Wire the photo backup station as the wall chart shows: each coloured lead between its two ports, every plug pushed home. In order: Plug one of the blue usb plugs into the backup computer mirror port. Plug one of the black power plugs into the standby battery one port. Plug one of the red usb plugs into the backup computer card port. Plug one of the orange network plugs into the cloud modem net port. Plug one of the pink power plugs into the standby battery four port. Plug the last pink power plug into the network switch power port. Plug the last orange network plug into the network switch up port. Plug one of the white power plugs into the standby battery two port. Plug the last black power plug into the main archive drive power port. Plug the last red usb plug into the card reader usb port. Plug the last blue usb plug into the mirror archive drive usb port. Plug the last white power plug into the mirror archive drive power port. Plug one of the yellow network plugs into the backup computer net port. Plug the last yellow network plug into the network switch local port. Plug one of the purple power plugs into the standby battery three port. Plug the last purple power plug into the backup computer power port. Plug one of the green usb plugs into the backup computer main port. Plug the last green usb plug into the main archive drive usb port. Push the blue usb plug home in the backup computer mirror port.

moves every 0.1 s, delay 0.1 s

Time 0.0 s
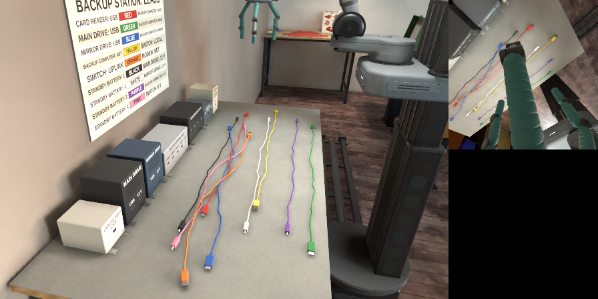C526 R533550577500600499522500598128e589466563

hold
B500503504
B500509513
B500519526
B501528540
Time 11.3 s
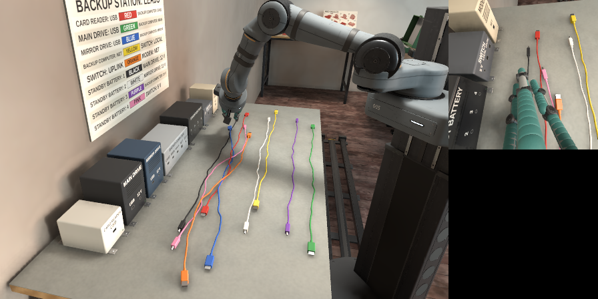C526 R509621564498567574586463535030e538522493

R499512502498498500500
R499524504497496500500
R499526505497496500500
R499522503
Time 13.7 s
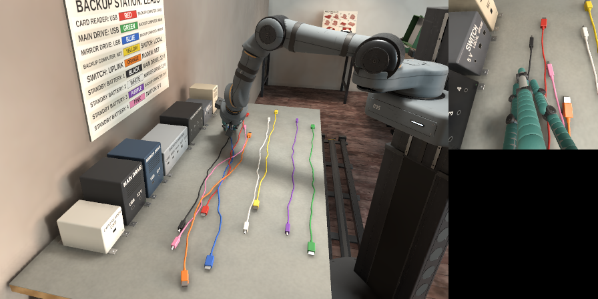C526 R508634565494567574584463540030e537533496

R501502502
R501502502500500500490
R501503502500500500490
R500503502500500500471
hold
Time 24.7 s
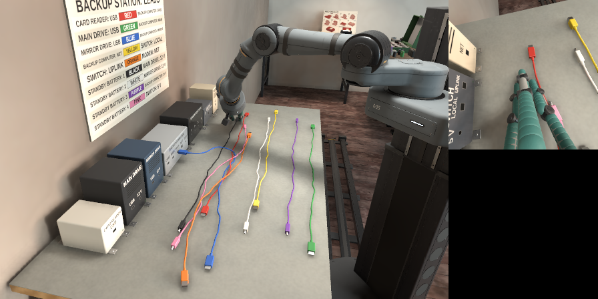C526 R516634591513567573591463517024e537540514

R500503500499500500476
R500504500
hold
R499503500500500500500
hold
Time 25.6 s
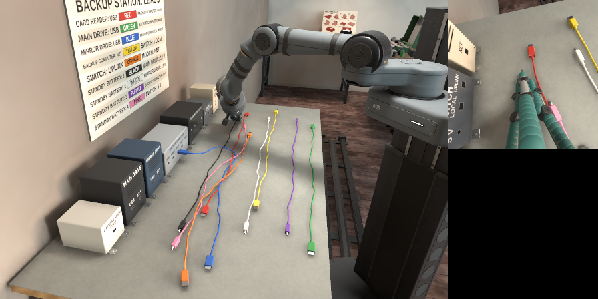C526 R516633591513567573591463518013e537539514

R504472489500489500500
R505477486500485500500
R506482484500483500500
R506484482500482499500
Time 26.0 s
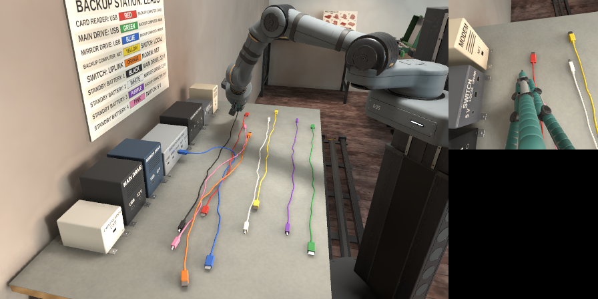C526 R517621587501567574588464532013e544525509

R505487481500481499500
R505492482500481500500
R505496483500481500500
R505499482500481500500
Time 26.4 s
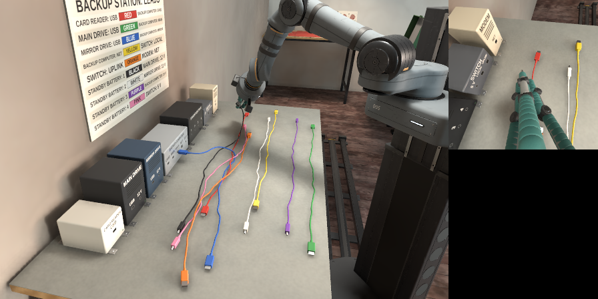C526 R519615579480567572575463555013e556517502

R504500482500481500500
R503500483500481500500e531501493
R501500485500481500500e526500499
R498500487500480500500
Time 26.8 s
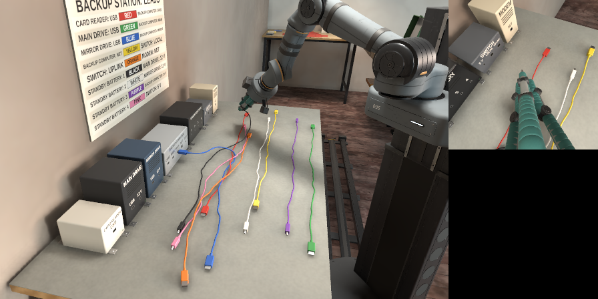C526 R521615571461567564557463573013e569516498

R493501489500480500500
R490501491500480500500
R489500491500480500500
R489500491499480500500
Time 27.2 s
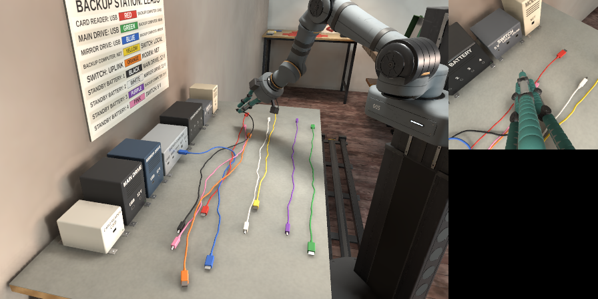C526 R519615566445567551534462586013e575515503

R488500491499480500500
R488500491500480501500
R488500490500480501500
R485499485500480501500
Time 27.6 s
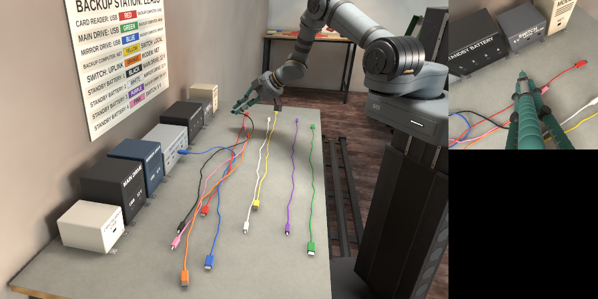C526 R515615562433567533508463592013e576514511

R481499479500481500500
R476500469500484500500
R473499461500489500500
R472499457500497501500
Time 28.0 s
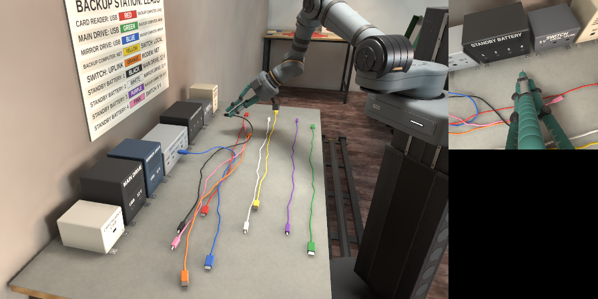C526 R507615553427567514483463591013e573514516

R473499459500504500500
R473503468500508500500
R472507479500508500500
R475509492
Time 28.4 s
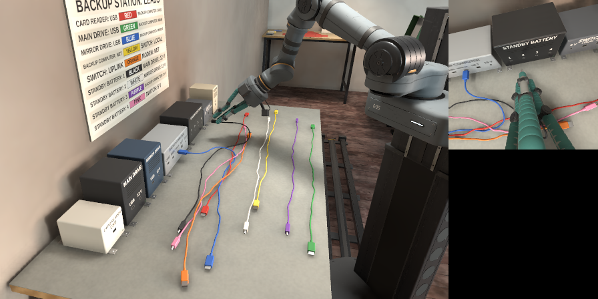C526 R495615536427567515485463592013e565514502

R480509500501502500500
R489505503
R496502501
hold
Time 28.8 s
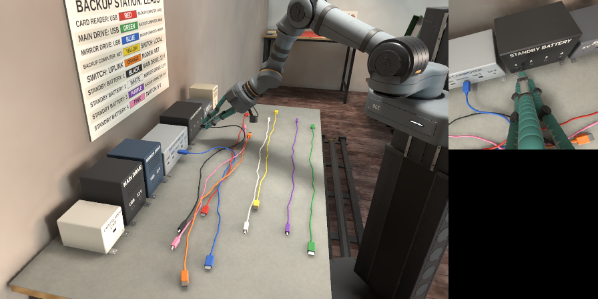C526 R486619534428567519489463592013e560519498

hold
hold
R497508498
R494515495
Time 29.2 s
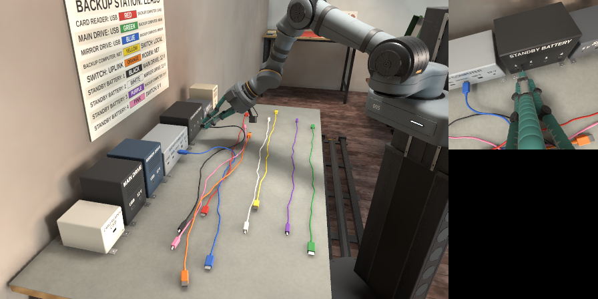C526 R486619534428567519489463592013e560519498

R491517495
R491514496
R493509498
R494505500
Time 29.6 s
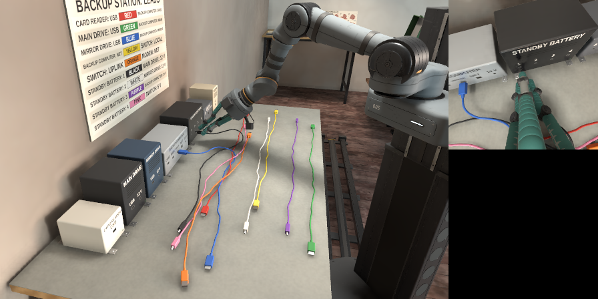C526 R483625532428567518489463592013e557525498

R494502501
R494501501
R494500501
R493500501
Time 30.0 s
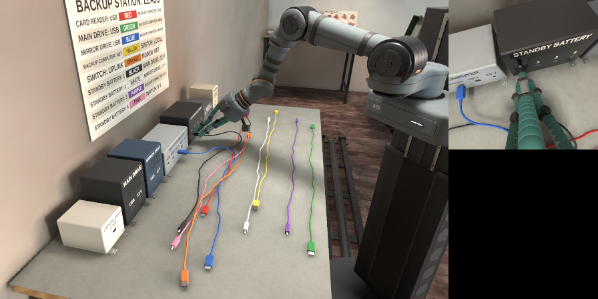C526 R480627533428567519489463592013e555527498

R492500502
R490500503500500500500
R487500503
R486500503
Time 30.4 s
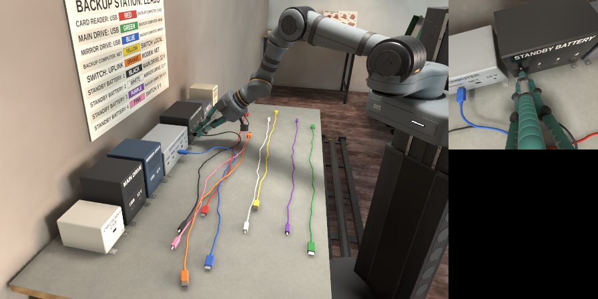C526 R479627533429568518489463592013e553527498

R487500503
hold
hold
R496499501
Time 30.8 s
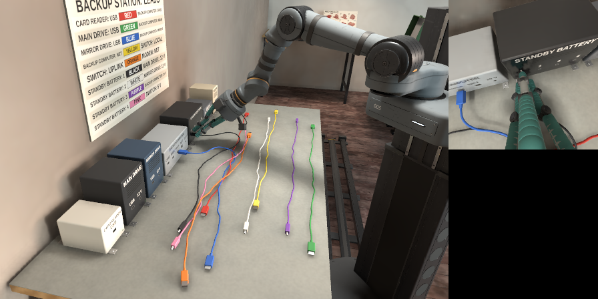C526 R478627533430569518489464593013e552527498

R501499500
R502499500
hold
hold
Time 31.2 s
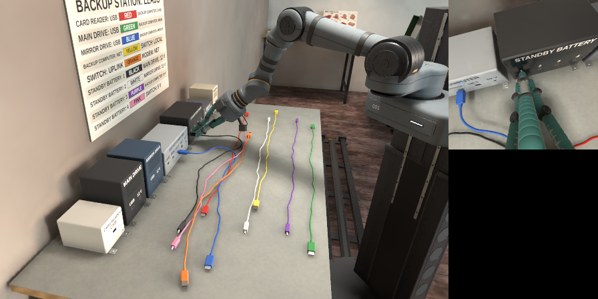C526 R478627533428567519489463592013e553527498

hold
R502499500500500500511
hold
R501499500
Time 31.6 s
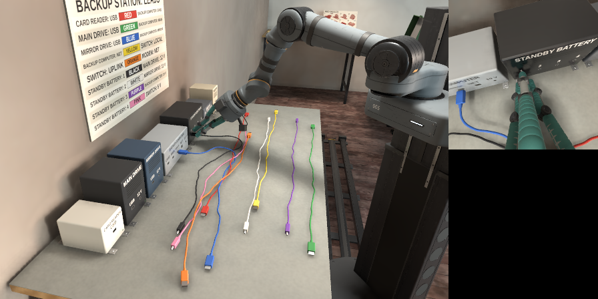C526 R478627533428567519489463592015e553527498

hold
hold
hold
hold
